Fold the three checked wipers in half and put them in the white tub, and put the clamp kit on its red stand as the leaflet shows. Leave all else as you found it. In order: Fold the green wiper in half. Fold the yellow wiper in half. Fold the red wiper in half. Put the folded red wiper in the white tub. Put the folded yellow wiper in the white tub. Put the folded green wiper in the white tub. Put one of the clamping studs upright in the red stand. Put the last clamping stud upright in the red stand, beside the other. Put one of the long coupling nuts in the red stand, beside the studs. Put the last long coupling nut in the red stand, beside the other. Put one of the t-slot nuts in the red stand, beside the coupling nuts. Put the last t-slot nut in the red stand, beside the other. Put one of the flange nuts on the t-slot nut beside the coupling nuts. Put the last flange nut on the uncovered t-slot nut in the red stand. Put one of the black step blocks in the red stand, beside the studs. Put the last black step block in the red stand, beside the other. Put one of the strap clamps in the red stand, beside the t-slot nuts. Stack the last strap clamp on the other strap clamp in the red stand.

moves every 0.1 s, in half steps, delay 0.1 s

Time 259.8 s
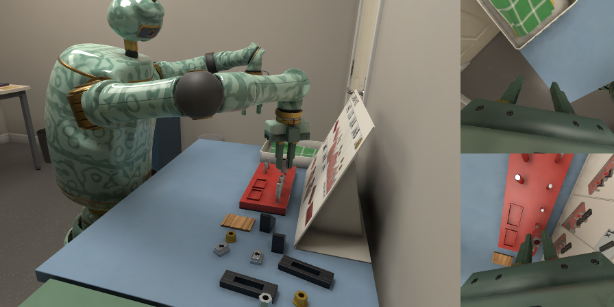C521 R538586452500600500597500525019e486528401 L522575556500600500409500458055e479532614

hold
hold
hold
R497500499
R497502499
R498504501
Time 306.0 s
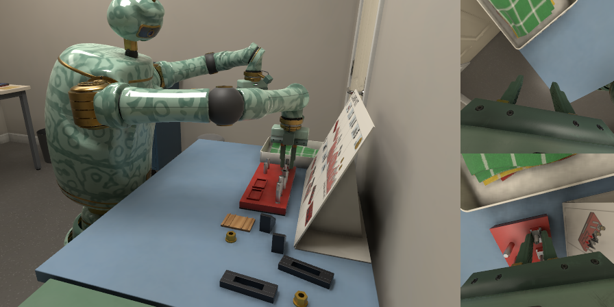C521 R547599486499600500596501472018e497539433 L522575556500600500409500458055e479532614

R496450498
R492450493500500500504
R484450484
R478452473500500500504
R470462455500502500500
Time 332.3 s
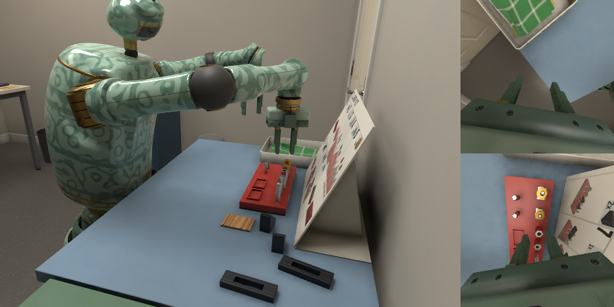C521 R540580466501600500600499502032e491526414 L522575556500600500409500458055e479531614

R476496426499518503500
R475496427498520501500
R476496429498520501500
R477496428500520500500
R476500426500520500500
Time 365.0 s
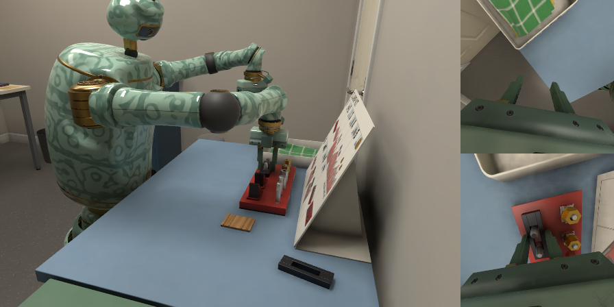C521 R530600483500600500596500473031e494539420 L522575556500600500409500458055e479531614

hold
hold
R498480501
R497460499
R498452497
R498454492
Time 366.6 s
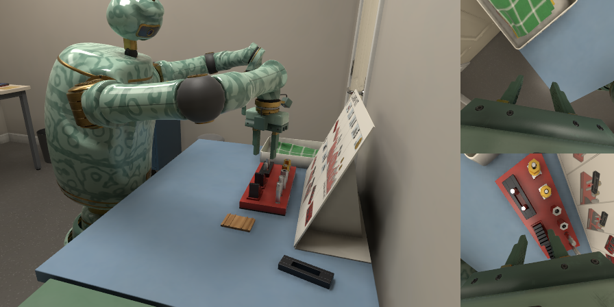C521 R526582462500600500582500442042e485529401 L522575556500600500409500458055e479531614

R480494433500532500500
R482494432498532501500
R483494434498532501500
R483496434500534500500
R485498433500532500500
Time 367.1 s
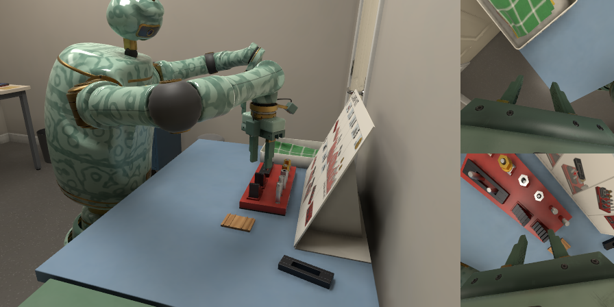C521 R521580444500600500561500421042e475530387 L522575556500600500409500458055e479531614

R487498433499532503500
R493500435499532503500
R498502432500532500500
R502504430500532500500
R504506431498534501500
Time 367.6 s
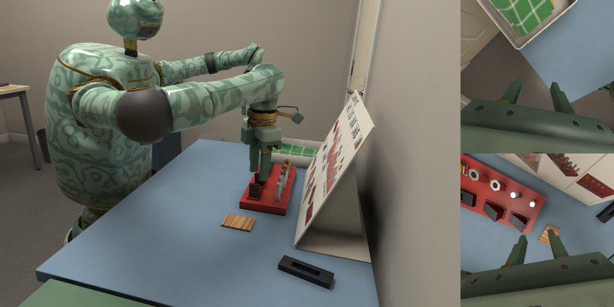C521 R519580426500600501534501406042e464532377 L522575556500600500409500458055e479531614

R505508433498532501500
R507508432499532498500
R507506432499532498500
R507506432500532500500
R505506433498532501500
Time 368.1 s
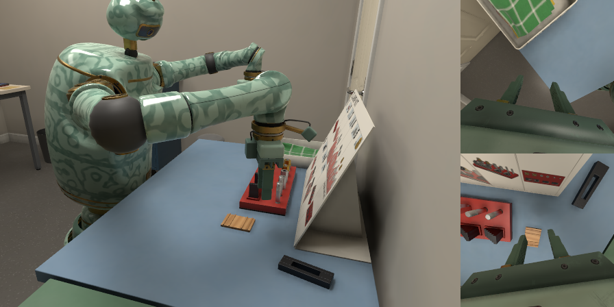C521 R521582407500600500504500400042e457534372 L522575556500600500409500458055e479531614

R507508432498534501500
R509508435499532498500
R513510438499530498500
R521514444500528500500
R527520450498524501500
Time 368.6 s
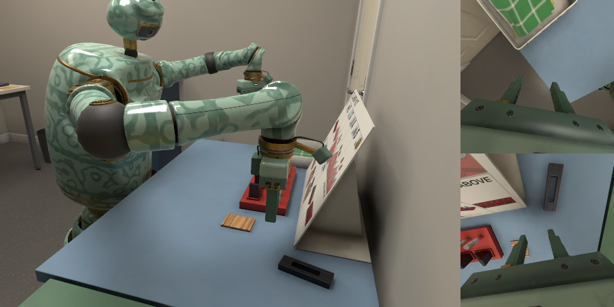C521 R523585389500600500475500403042e453536370 L522575556500600500409500458055e479531614

R533522456497522499500
R536524459499522498500
R537530463499522498500
R534534467499520498500
R529540474499512498500
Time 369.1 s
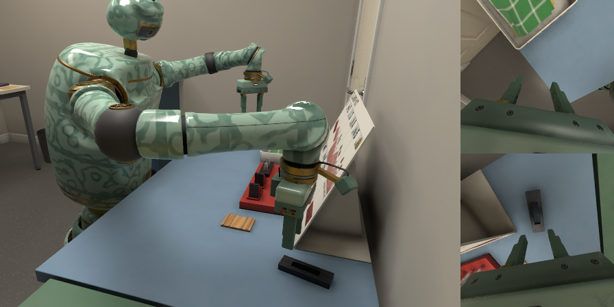C521 R532592377500600501454500411042e459538373 L522575556500600500409500458055e479531614

R524544482
R515544489
R509536495499500498500
R503528498
R501520502
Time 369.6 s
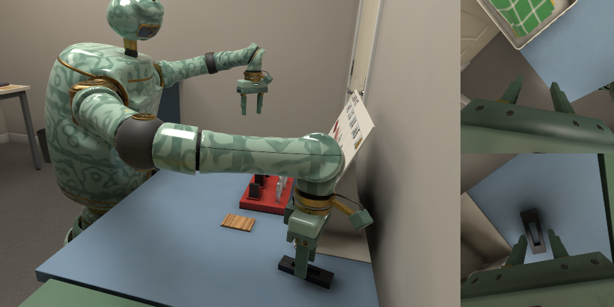C521 R538603373500600501449500414042e465543377 L522575556500600500409500458055e479531614

R501510502
hold
hold
hold
R499498503
R500498504500500500495
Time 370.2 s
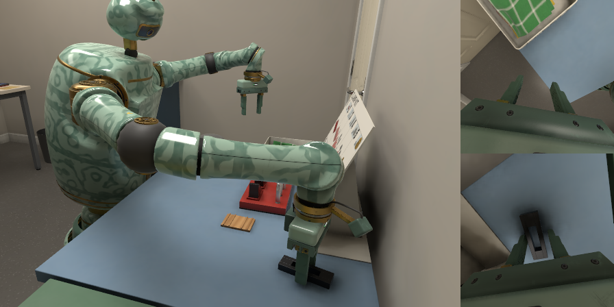C521 R538606373500600500449500414042e465545377 L522575556500600500409500458055e479531614

hold
hold
hold
R500500500500500500462
hold
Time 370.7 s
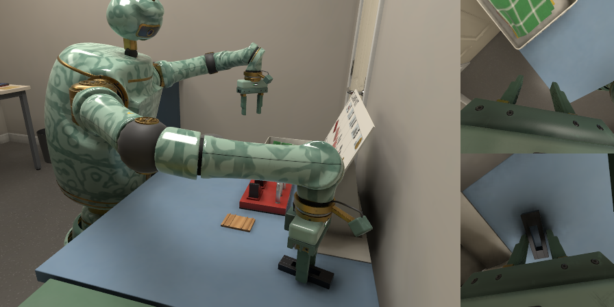C521 R538606373500600500449500414031e465544377 L522575556500600500409500458055e479531614

hold
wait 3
R498484501
R494468501
R489458504
R481454511
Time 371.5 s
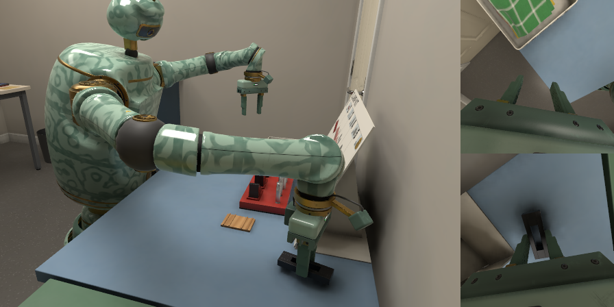C521 R537602373500600500449500414031e465543377 L522575556500600500409500458055e479531614

R469452518500492500500
R456452523501484502500
R448454530501482502500
R448456539500480500500
R458464547501476502500
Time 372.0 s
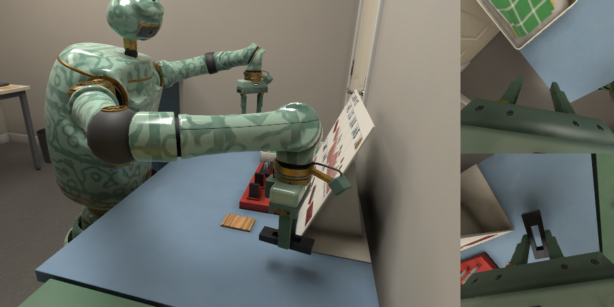C521 R528590379500600500459500409031e456538371 L522575556500600500409500458055e479531614

R469470550501470502500
R478476554501468502500
R483480558500468500500
R488482560500468500500
R487484558501468502500
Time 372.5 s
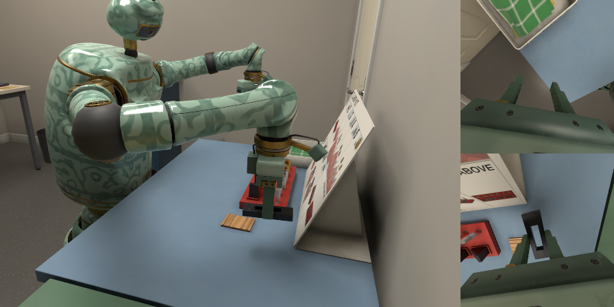C521 R521584393500600499485499401031e452536369 L522575556500600500409500458055e479531614

R487482558501468502500
R487482558502468499500
R489484557502468499500
R491486556500468500500
R495488556500468500500
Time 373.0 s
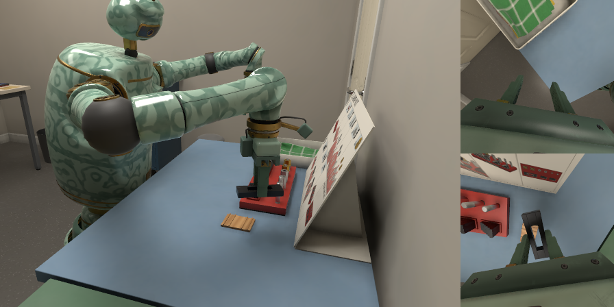C521 R518580408500600500515500401031e455534371 L522575556500600500409500458055e479531614

R498490557500470500500
R502494556500470500500
R504496555501470502500
R504496555503468501500
R504496555502468499500
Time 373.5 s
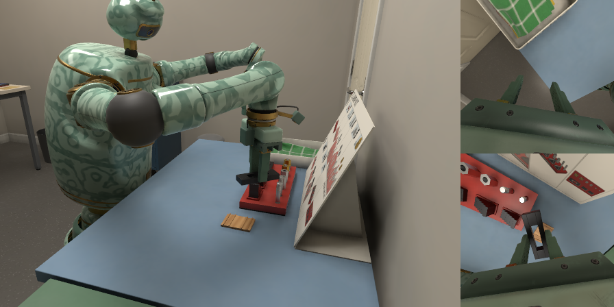C521 R518579423499600500543500410031e462532376 L522575556500600500409500458055e479531614

R504496555500468500500e530488524
R506496554500470500500e532488528
R505496553500470500500e529490527
R506496554502470499500
R506496554502470499500
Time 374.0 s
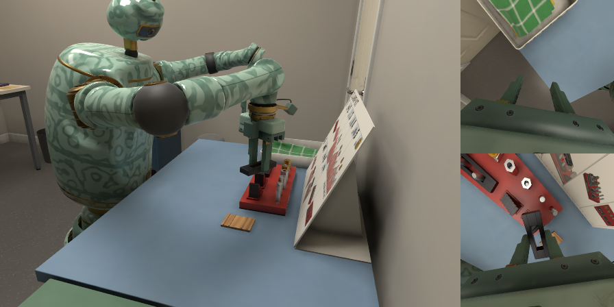C521 R520579438499600500567500426031e471530383 L522575556500600500409500458055e479531614

R507498556500470500500
R509500557499470498500
R511500560501472497500
R514502561502474499500
R514504561500476500500
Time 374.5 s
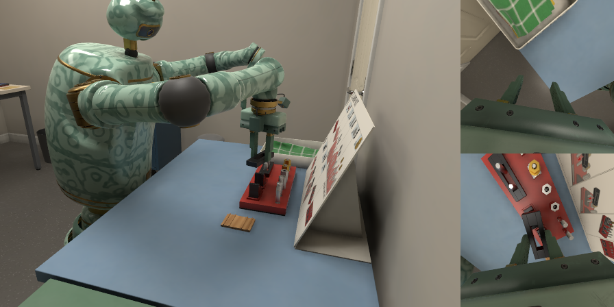C521 R523579454500600500584500446031e480529393 L522575556500600500409500458055e479531614

R517506562500474500500
R517506562500474500500
R515508563502474499500
R515510563502476499500
R517514562
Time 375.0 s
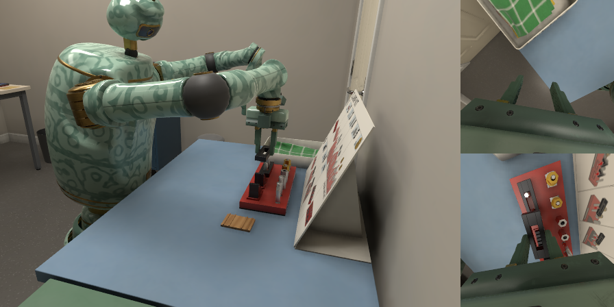C521 R527582471499600500595501468031e488529407 L522575556500600500409500458055e479531614

R514518557499496498500
R511518544
R507516528
R503512514
R500508504
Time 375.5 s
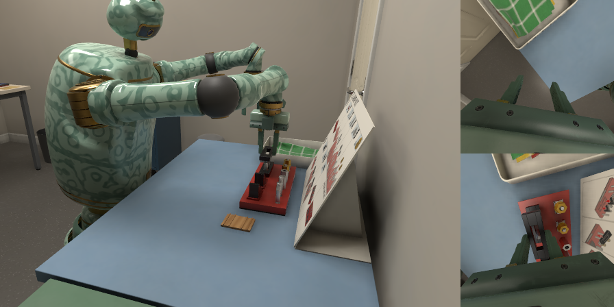C521 R530587482500600500596500472031e493531419 L522575556500600500409500458055e479531614

R498504501
R497502499
hold
hold
R500498500
hold
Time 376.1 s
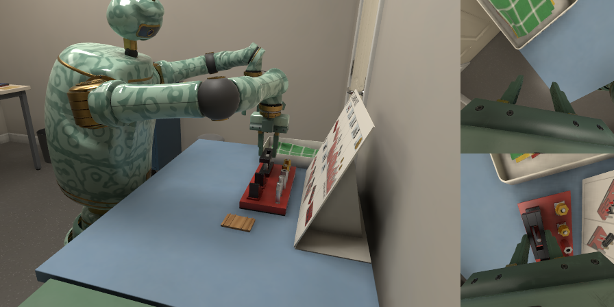C521 R530589483500600500596500472031e494532419 L522575556500600500409500458055e479531614

hold
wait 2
R498500501
R498502501
R498504501
R498504501
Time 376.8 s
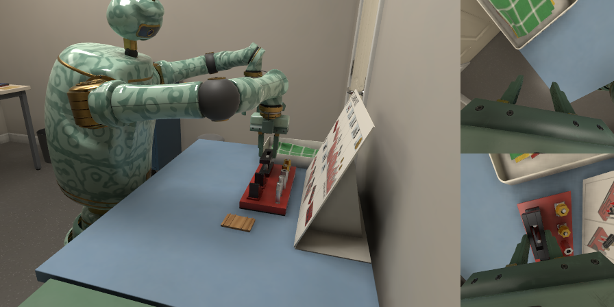C521 R530589483500600500596500472031e494533420 L522575556500600500409500458055e479531614

R497506499
R497506499
R497508499
R498508501
R500508500
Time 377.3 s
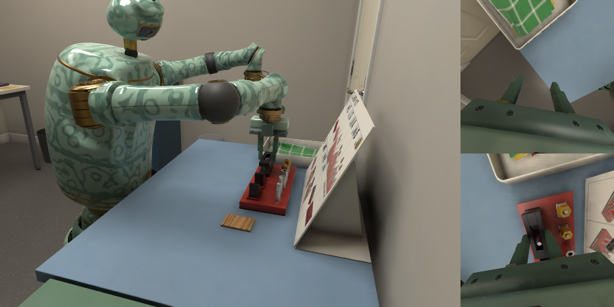C521 R530592483500600500596500472031e494534419 L522575556500600500409500458055e479531614

R500508500
R497508499
R497508499
R499508498
R500508500
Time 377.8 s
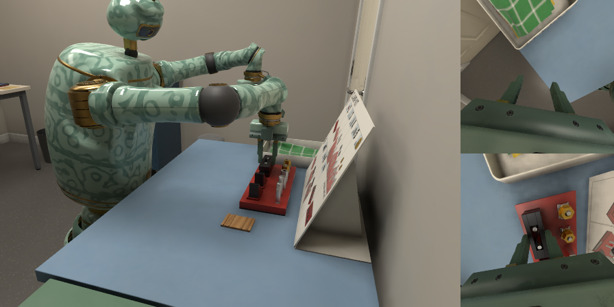C521 R530595483500600500596500472031e494536419 L522575556500600500409500458055e479531614

R498508501
R497508499
R497508499
R497496499
hold
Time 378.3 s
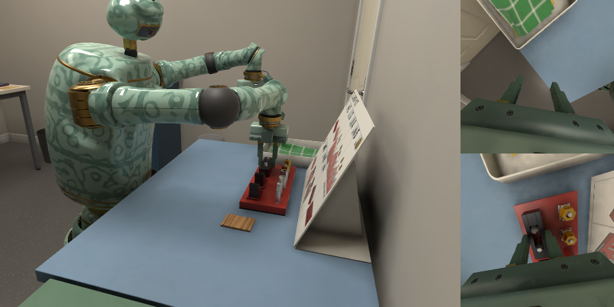C521 R530597483500600500596500472031e494537420 L522575556500600500409500458055e479531614

hold
hold
hold
R500498500
R500500500500500500511
hold
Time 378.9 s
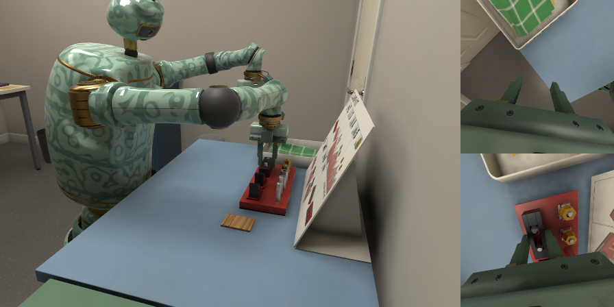C521 R530597483500600500596500472031e494537419 L522575556500600500409500458055e479531614

hold
hold
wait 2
R497480499
R497464499
R495456496
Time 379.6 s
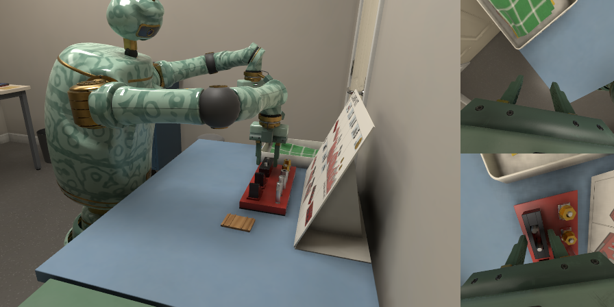C521 R530595483500600500596500472042e494536419 L522575556500600500409500458055e479531614

R492456493
R480456486
R472454479
R464456470
R459462464500500500503
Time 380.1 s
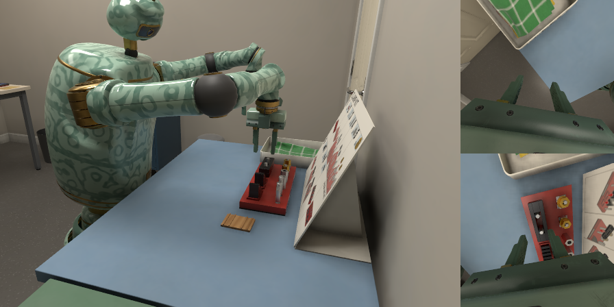C521 R527584480500600500596500472042e492529415 L522575556500600500409500458055e479531614

R454470455
R450476445
R450480441
R448484437499500503505
R447486436
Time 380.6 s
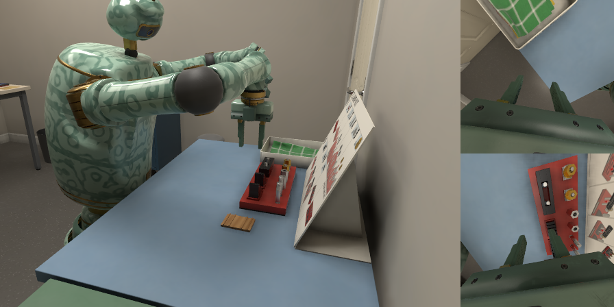C521 R515576467501600500596499472045e484525400 L522575556500600500409500458055e479531614

R447488436
R446488434
R446486434501500502504
R449488435
R451490434
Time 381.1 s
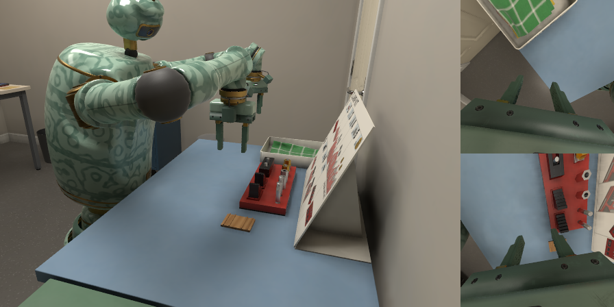C521 R501573449501600500596500472054e470525383 L522575556500600500409500458055e479531614

R453492430
R453494426
R455496425
R458496423
R459496420
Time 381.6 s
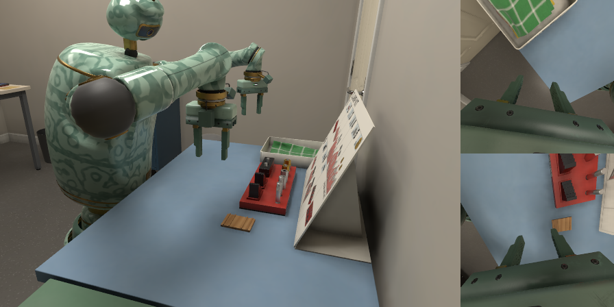C521 R489571430500600501596500472054e450528369 L522575556500600500409500458055e479531614

R457496421
R457498421498498501500
R460498426
R475498452
hold
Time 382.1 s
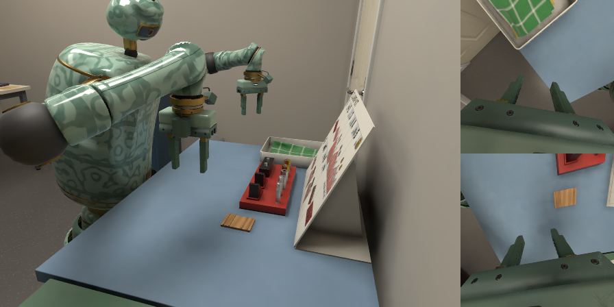C521 R478570409500600501596500473054e426537362 L522575556500600500409500458055e479531614

hold
hold
hold
hold
hold
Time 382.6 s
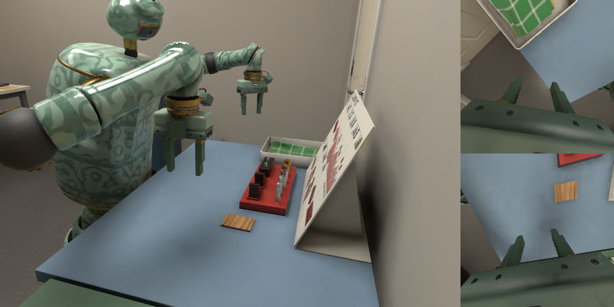C521 R477570407500600500596500472054e425537362 L522575556500600500409500458055e479531614

R499500498
hold
hold
hold
hold
hold
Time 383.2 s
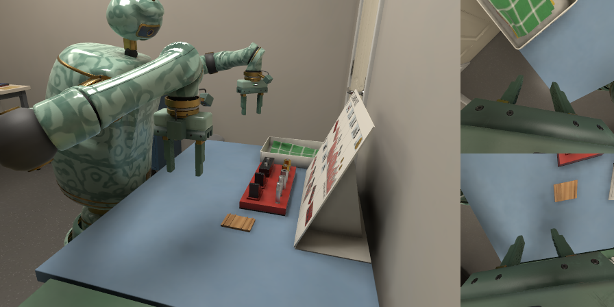C521 R477570407500600500596500472054e425538362 L522575556500600500409500458055e479531614

hold
hold
hold
hold
hold
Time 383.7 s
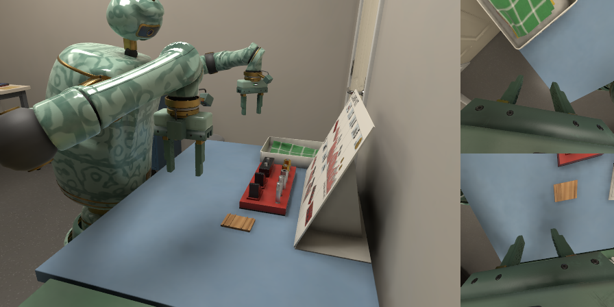C521 R477570407500600500596500472054e425538362 L522575556500600500409500458055e479531614

done
